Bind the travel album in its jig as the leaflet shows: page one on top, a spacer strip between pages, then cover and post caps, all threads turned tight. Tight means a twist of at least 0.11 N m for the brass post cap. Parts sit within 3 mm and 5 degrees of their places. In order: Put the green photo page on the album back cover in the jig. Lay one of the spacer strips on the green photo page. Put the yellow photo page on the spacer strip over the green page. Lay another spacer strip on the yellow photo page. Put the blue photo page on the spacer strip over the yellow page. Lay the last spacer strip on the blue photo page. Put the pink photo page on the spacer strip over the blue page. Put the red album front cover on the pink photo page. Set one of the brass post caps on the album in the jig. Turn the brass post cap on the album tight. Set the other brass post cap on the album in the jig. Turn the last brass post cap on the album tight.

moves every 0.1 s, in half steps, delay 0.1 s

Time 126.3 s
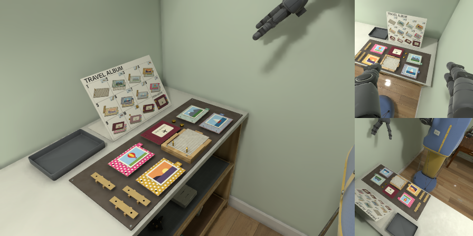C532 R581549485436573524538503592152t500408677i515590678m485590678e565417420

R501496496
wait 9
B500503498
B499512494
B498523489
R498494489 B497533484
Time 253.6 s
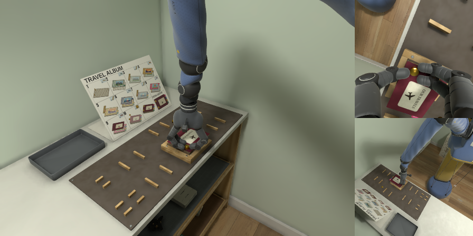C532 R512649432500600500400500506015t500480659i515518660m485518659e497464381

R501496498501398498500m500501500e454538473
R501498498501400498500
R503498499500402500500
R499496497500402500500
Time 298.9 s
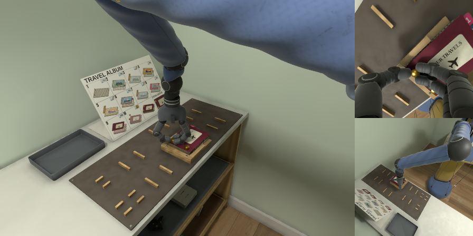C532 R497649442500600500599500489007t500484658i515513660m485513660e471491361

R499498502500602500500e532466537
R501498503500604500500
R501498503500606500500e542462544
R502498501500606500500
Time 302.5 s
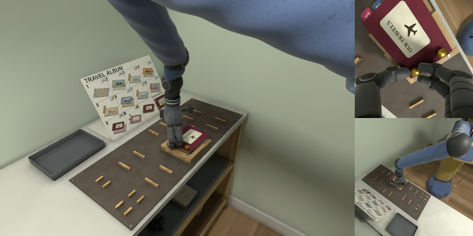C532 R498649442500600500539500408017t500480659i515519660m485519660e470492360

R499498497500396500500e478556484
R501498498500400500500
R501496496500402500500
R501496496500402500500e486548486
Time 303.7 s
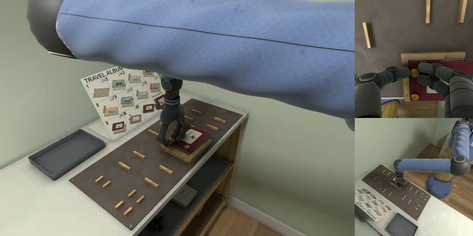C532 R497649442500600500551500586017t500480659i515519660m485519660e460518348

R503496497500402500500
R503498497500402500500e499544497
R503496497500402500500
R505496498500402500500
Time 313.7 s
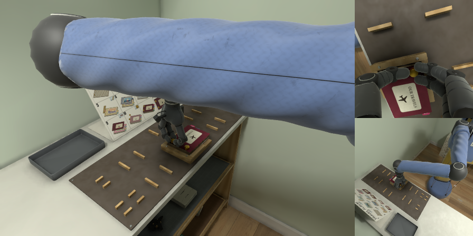C532 R498649442500600499448501586008t500480658i515510660m485511660e460525347

R501496498500580500500t500505498i500498498m500495498e505468517
R499496497500590500500i500497498
R499496497502596501500t500505498m500495498e507464515
R499496497500598500500t500505497m500494497
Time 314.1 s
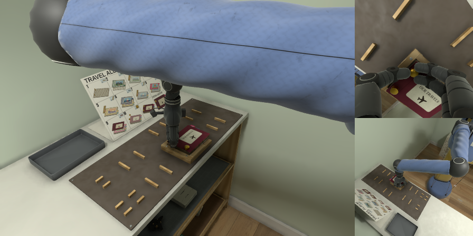C532 R498649442500600500512500599007t500481658i515510659m485511660e461517349

R499496497500598500500t500506497i500496499m500493497
R498496499500592500500
R499496497500586500500e508484513
R498496499500584500500
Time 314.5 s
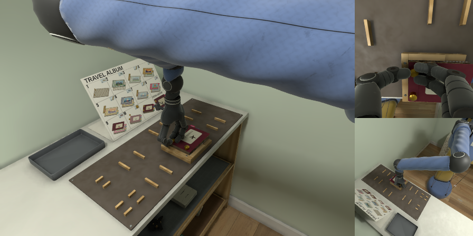C532 R497649442500600500574501568006t500482658i515509659m485511661e463510352

R498496499500590500500
R498496499500596500500e517464525
R498496499500598500500
R498496499500598500500
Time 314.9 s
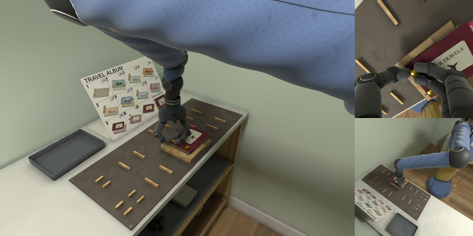C532 R497649442499600500600501503006t500482658i515509660m485511661e466502356

R498496499500600500500e523460530
R497496501500602500500
R499496502500602500500
R500496500500602500500e532460537
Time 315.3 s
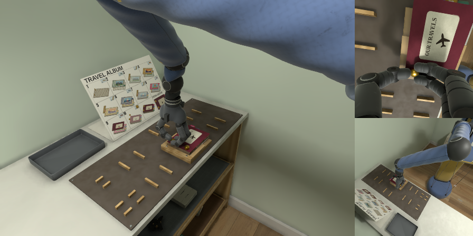C532 R498649442500600500573500432005t500482658i515510660m485511661e471492361

R499496502500602500500
R500496500500602500500
R500496500500602500500
R500496500500604500500e542464543
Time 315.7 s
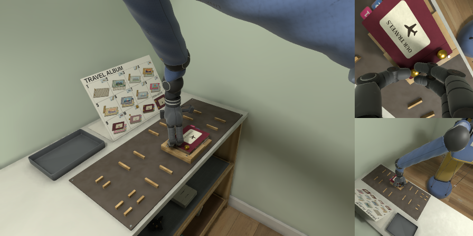C532 R498650442500600500504500400005t500482658i515510660m485511661e478482368

R500496500500604500500
R500496500500602500500t500505498i500496498m500492496
R500496500500602500500
R500496500499602502500e553472548
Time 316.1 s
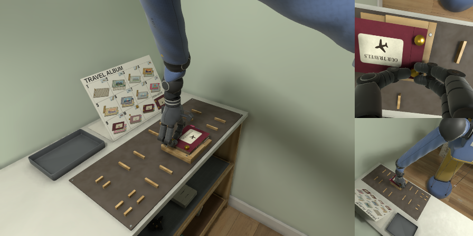C532 R498650442501600500432500427005t500482658i515510660m485511661e487473375

R500496500499604502500
R502496501500606500500
R500496500500606500500
R500496500500600500500
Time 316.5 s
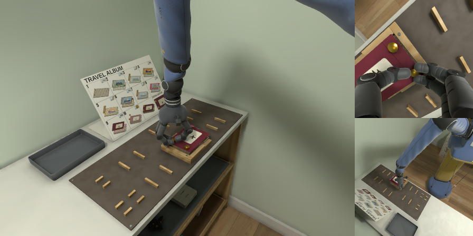C532 R498650441500600500400500498005t500482658i515509660m485510661e499466384

R500496500500590500500e530496528
R500496500500554500500
R501496498502518501500
hold
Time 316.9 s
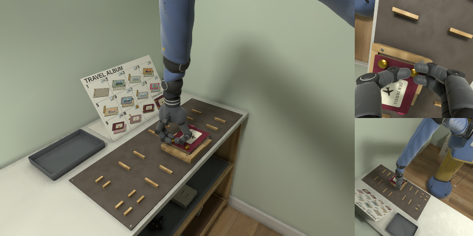C532 R498650441501600500408500540005t500482658i515509660m485510661e503464387

hold
R502494501t500503499i500498499m500495497e491516501
R502494501500494500500t500501500i500499500m500498499e474522489
R502494501500466500500t500499500i500501500m500501500e452532473
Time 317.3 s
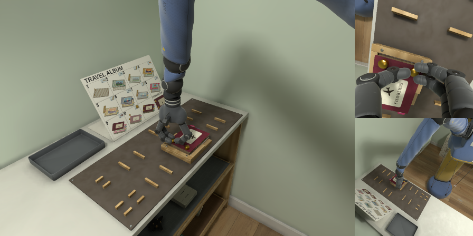C532 R498650441500600500408500538006t500481659i515509660m485510661e500465385

R500494500500434500500t500498500i500502500m500502500
R502496501500414500500t500497499i500503499m500504499
R503498499500402500500t500496499i500504499m500505499
R503498499500398500500i500507500m500507500
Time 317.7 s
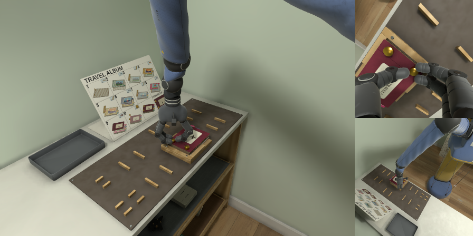C532 R498649442500600500402500479014t500478658i515514660m485514660e489471377

R503498499500398500500t500501500i500507500m500505500
R500496500502398501500t500503500i500505500e460548475
R500496500502398501500i500501500
R501496498500398500500
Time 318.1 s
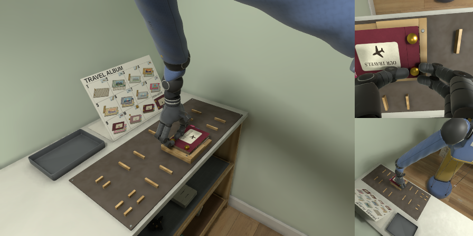C532 R498649442500600500446500416018t500479658i515520660m485519661e479480369

R501498496500396500500e468552478
R499498497500396500500
R501498498500398500500
R501496498502400501500e475552481
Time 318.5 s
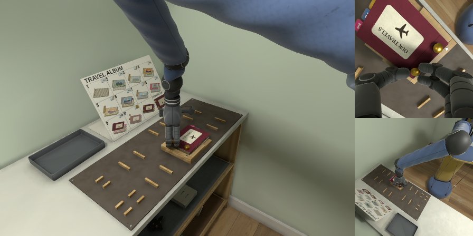C532 R497649442500600500521500402017t500479658i515519660m485519661e471490362

R501496498502398501500
R501496496500398500500
R501498496500400500500e483550488
R501498496500400500500
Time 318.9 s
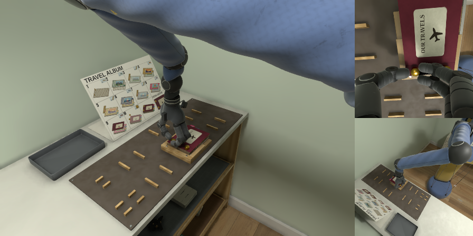C532 R497649442500600500584500445017t500479658i515519660m485519661e466500356

R501498496500400500500
R501498496500402500500
R501496498500406500500e494538498
R503496497500412500500e502520507
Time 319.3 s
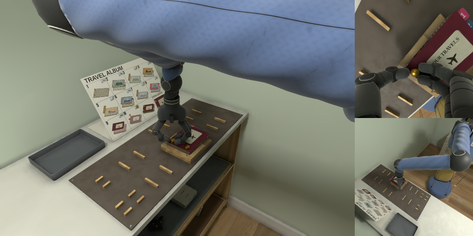C532 R497649442501600500599499517017t500479658i515519660m485519661e462509352

R503496497499416502500
R501498496500412500500
R501496496502406501500e493544491
R501498496500404500500
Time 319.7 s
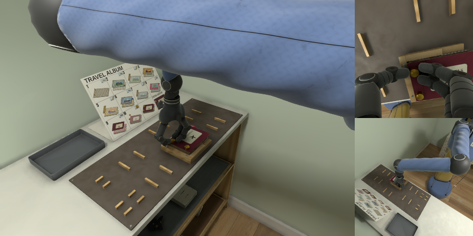C532 R497649442500600500566500576017t500479658i515519660m485519661e461516349

R503496499500402500500
R503498497500402500500e497546497
R503496497499402502500
R504496499499402502500
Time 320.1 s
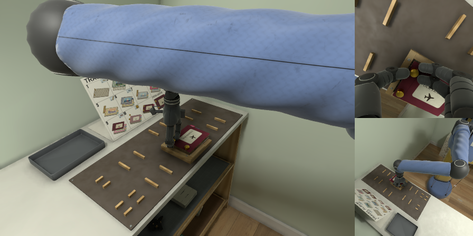C532 R497649442500600500497500600017t500479658i515519660m485519661e459525346

R505498498500402500500e501540498
R503498497500410500500
R503496499500444500500
hold
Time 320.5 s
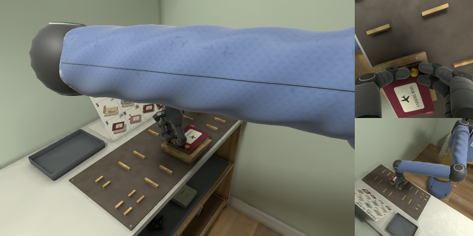C532 R498649442500600500439500580017t500479658i515519660m485519661e459532345

hold
hold
R501498498t500505500i500495500m500494499e504492512
Re504484512
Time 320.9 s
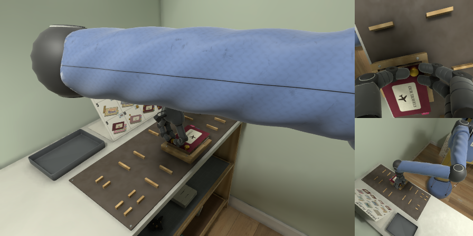C532 R498649442500600500439500579015t500480658i515518660m485518660e459531345

Rt500499500i500495500m500495500
R501498498t500498500i500495500m500495500
Ri500495500m500495500
Ri500495500m500501500
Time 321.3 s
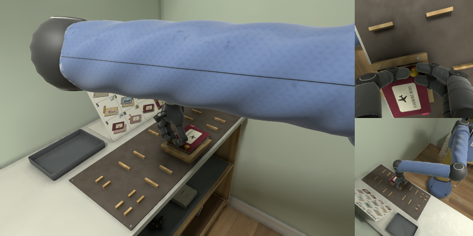C532 R498649442500600500439500579010t500480659i515512660m485511660e459529346

Ri500499500m500501500
R503496497500506500500t500504499i500500499m500498499e504490508
R501496496500534500500t500506498i500498498m500495498e506470519
R501496496500564500500t500505498
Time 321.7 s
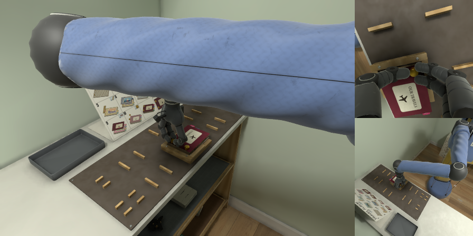C532 R498649442500600499448501586008t500481658i515511660m485512660e460525347

R501498498502580501500i500497498e505468515
R499498497502590501500t500505497i500496498m500496498
R499496497500594500500
R499496497500598500500e513464524
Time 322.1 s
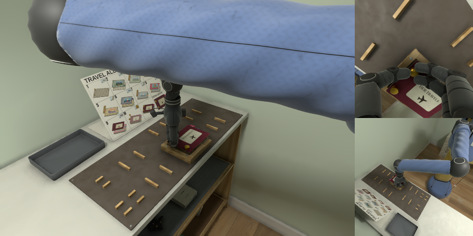C532 R498649442500600500512500599006t500482658i515511659m485511659e461517349

R498496499500598500500t500506498i500495498m500495498
R498496499500592500500
R498496499500586500500e506486513
R498498499500586500500
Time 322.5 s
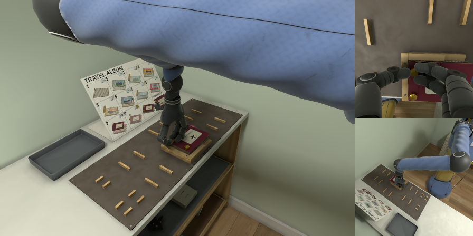C532 R498649442500600500574500568006t500482658i515511660m485511660e462510352

R498498499500592500500
R498498499502596501500t500504498i500496498m500495498
R498498499502596501500e522460529
R497498501500598500500
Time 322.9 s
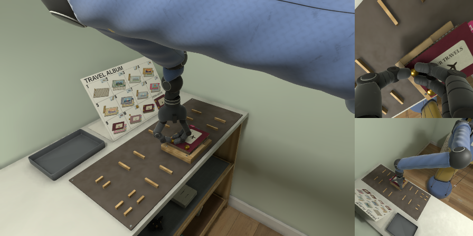C532 R497649442500600500600500502006t500482658i515511660m485511660e466501356

R499498502500600500500
R499498502500602500500
R499498502500602500500e530460536
R499498502500602500500
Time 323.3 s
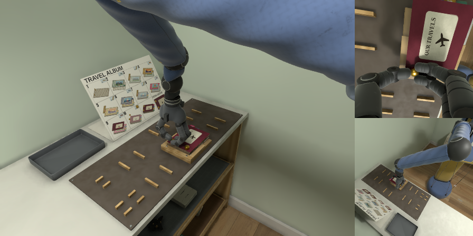C532 R498649442500600500573500431006t500482658i515511660m485511660e471491362

R500496500502602501500
R500496500502604501500e535462538
R500498500499602502500
R500498500499604502500
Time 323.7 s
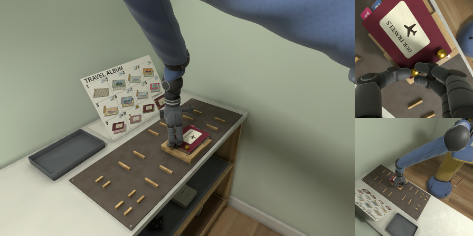C532 R498649442500600500503500400006t500482658i515511660m485511660e478481369

R500496500500604500500
R500498500500602500500e545470541
R500498500500602500500
R500496500500602500500
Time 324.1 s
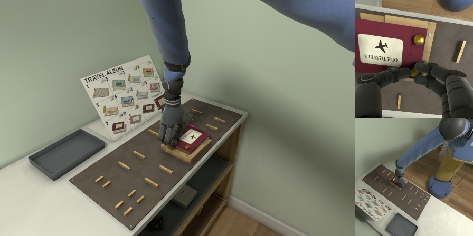C532 R498650442500600500432500427006t500482658i515511660m485511660e488473376

R500496500500604500500
R500496500500606500500e557478550
R500496500501606503500t500503500i500496499m500496499
R503498499501600503500
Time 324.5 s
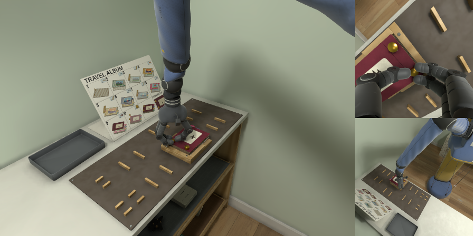C532 R498650441500600500400500499006t500482658i515511660m485510660e500465384

R501498498500588500500e525502526
R501498498500554500500
R501498498500520500500
hold
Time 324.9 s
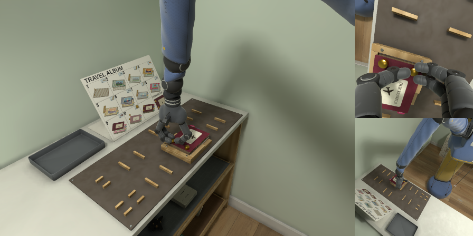C532 R498649441500600500409500541006t500482659i515510660m485510661e504464387

hold
Ri500498499m500498499e484518497
R503496499500492500500t500501500i500499500m500499500e467526484
R502496501500462500500t500499500i500501500m500501500e449532469
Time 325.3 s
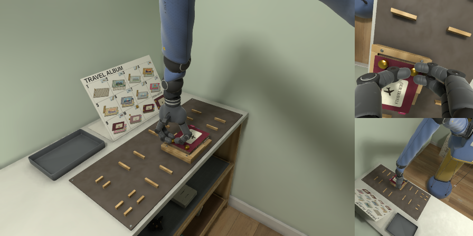C532 R498649441500600500408500539006t500481659i515511661m485510661e500465385

R502498501500430500500t500498500i500502500m500502500
R502498501502410501500t500496500i500503500m500504500
R501498503502402501500t500495500i500504499m500505500
R499496502500398500500t500495500i500509499m500509500
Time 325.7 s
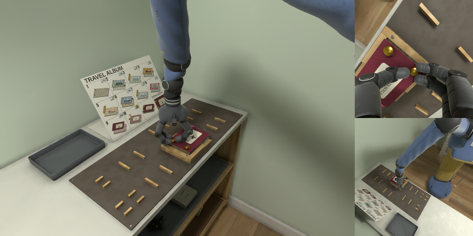C532 R498649442500600500402500478014t500477660i515515661m485514661e489472376

R498498499501396498500t500500499i500508498m500507499
R498498499500396500500t500502499i500505499e459548473
R497496497500398500500t500503499i500501500
R499496497502398501500i500499501
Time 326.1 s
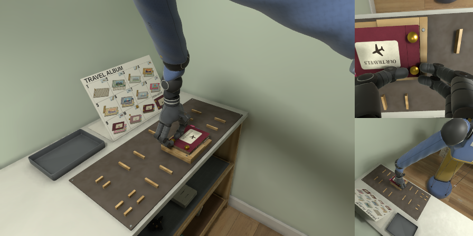C532 R497649443500600500447500415021t500477659i515522659m485520660e479480368

R499498496502398501500t500501500e468552478
R499498496500398500500
R500496494500396500500i500499500m500499500
R502498494500396500500e475550481
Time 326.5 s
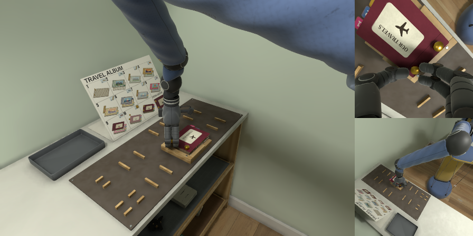C532 R496649442500600500523500403020t500478658i515520660m485521660e471490361

R502498494500400500500
R503496497500402500500
R504496495500402500500
R504498495500402500500e484552486
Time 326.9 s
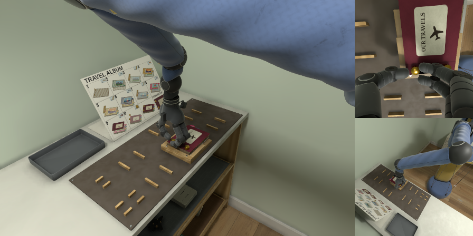C532 R497649442501600500584499446019t500478658i515520660m485520660e465501355

R504498495500404500500
R504496495499402502500
R503496497499404502500e494538498
R505498498500410500500e497522501
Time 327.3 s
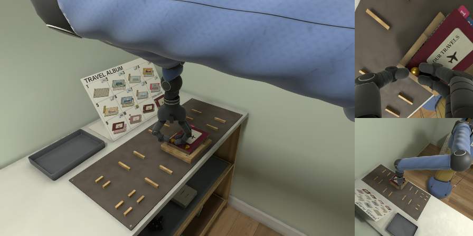C532 R497649441500600500598500517019t500478658i515520660m485520660e462509351

R505498498502416501500
R505498498500412500500
R504496499500406500500e495544496
R504496499500402500500
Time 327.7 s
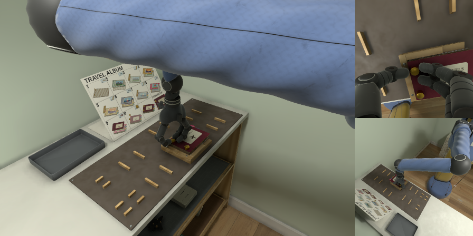C532 R498649441501600500566500575019t500478658i515520660m485520660e460516349

R504496499499402502500
R504498499500402500500
R502498501500402500500e500542500
R502498501500404500500
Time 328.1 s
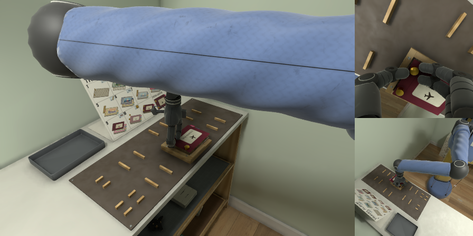C532 R498649442501600500497500600019t500478658i515520660m485520660e459525346

R504496501500402500500e504536508
R502496501500408500500
R502496501499444502500
R503498499499480502500
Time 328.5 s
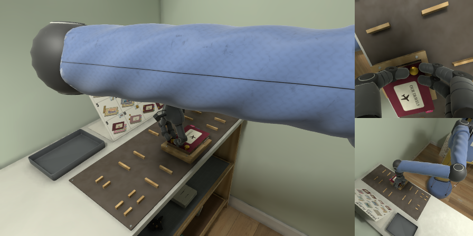C532 R498649442500600500439501579019t500478658i515520660m485520660e459532346

hold
hold
Rt500504500i500496500m500496500e504496508
R501498496t500505500i500495500m500495500e504484512
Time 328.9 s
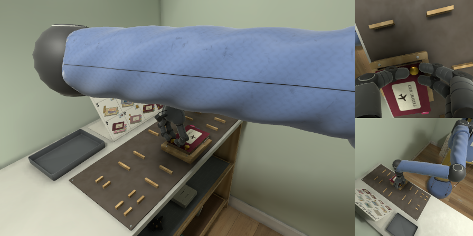C532 R498649443500600500438500579017t500479658i515519660m485519660e459531346

Ri500495500e504488512
Rt500499500i500495500m500495500
Ri500499500m500495500
R501498498t500498500m500495500
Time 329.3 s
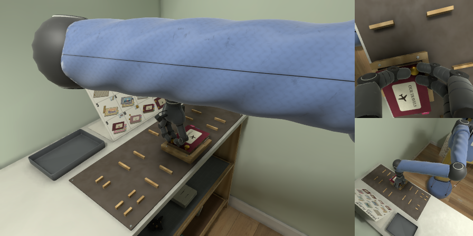C532 R498649442500600499438500579010t500481658i515515661m485513660e460529347

Ri500501499m500495500
Rm500495500
Rt500504499i500497499m500499499
R503496499500506500500t500507497i500494498m500498498e504494508
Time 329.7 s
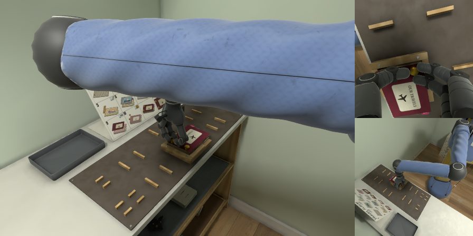C532 R498649442500600500438500579008t500481658i515515660m485508660e459529347

R501496496500532500500t500506498m500499499e505472515
R501496496500560500500t500504499
R501498496500574500500e504472514
R499498496500584500500t500505498i500494497m500499499
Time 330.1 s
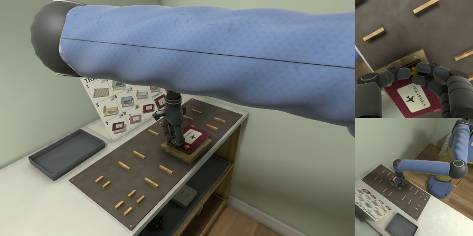C532 R498649442500600500473500596006t500482658i515515660m485507659e460522348

R499496496500592500500t500506497i500493497m500498499e507466515
R499498496500596500500
R499498496500594500500t500507497i500492496m500497499e512464521
R499498496500594500500i500491496
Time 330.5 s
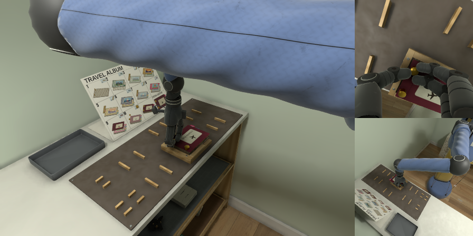C532 R498649442500600500542500591005t500483658i515514661m485506658e462513351

R497498497500588500500t500508497m500497499e505490510
R497498497500584500500i500490495
R497498497500588500500
R497498497500596500500e515464522
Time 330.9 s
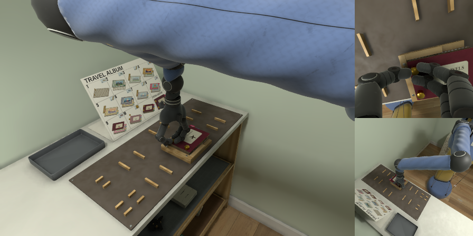C532 R498649441500600500590500544004t500484658i515515661m485506658e463507353

R496498499500600500500
R496498499500602500500e523460531
R496498499499602502500
R498498499499600502500
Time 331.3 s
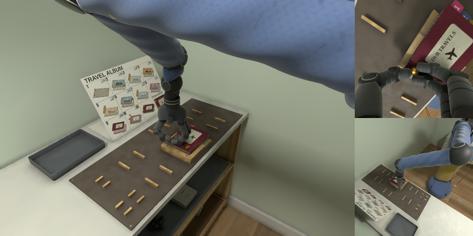C532 R497649441500600500595500470004t500484658i515515661m485506658e467497357

R498500499500600500500e528464535
R497498501500600500500
R497498501499602502500
R497498501499602502500
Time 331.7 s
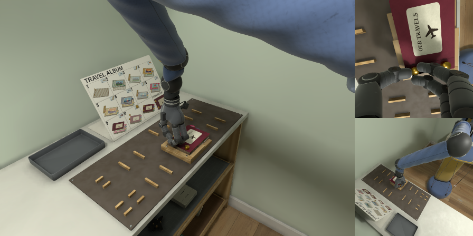C532 R497649442500600500548500412003t500485658i515515661m485505658e473487363

R497498501500602500500t500506497m500499500e538464541
R497498501500602500500
R499498502499604502500
R499498502499604502500
